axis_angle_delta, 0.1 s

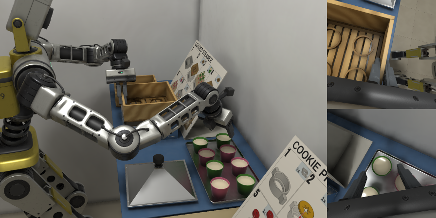R 623 -322 86, 47 25 -85, 46 -89 0, 71. L 349 -50 130, -10 -48 -87, -98 21 0, 8. Base. Camera 41 -1217 703, 34 83 -45, 93 -38 0

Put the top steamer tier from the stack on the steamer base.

right position: 0.0 0.0 0.0
left position: 0.1 -0.1 -0.7; rotation: -0.57 -0.41 -0.71 0.7; gripper: 0.0
base: 0.0 0.0 0.0
